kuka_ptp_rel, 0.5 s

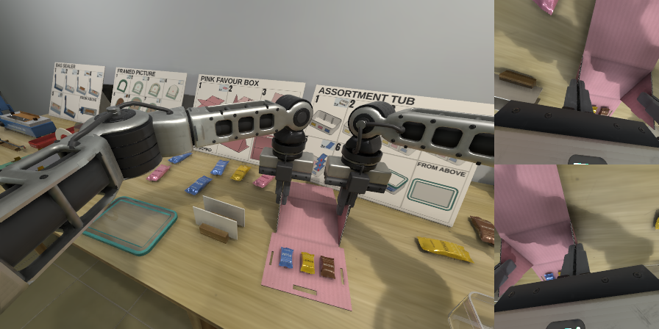R joints 98 27 -101 80 -78 87 -124, 498 -128 64, -8 0 -100, -7 -100 0, 2. L joints 91 8 -90 65 95 -93 53, 506 12 65, -7 0 -100, -7 -100 1, 2. Torso joints 289. Base. Camera 127 18 403, 82 17 -54, 21 -98 0

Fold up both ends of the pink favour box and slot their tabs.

R: PTP_REL {A1 4.03, A2 5.84, A3 -2.18, A4 17.24, A5 -16.84, A6 -9.40, A7 13.62}
R: GRIP(4.4)
L: PTP_REL {A1 2.83, A2 6.75, A3 -2.25, A4 19.67, A5 -14.67, A6 9.44, A7 13.87}
L: GRIP(4.4)
